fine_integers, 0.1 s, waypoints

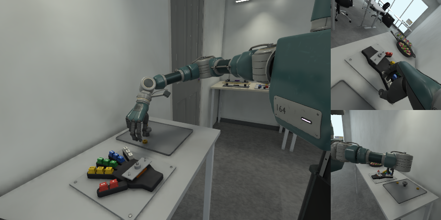R 502 -251 93, 1 4 -100, 35 94 4, 31, tips 15 24 124, 24 70 126, 6 70 125, -10 40 66, -21 39 59. Base. Camera 385 355 407, 2 -95 -31, -100 -1 -3
50214,-25138,9314,5572,30864,628,3126,1508,2371,12449,2382,6989,12557,620,7004,12530,-1010,3981,6580,-2110,3870,5939,0,0,0

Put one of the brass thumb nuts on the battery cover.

50371,-31018,8732,4142,31118,582,3093,1491,2366,12450,2383,6852,12553,614,6965,12526,-1017,3986,6574,-2076,3859,5936,-41,-74,-3
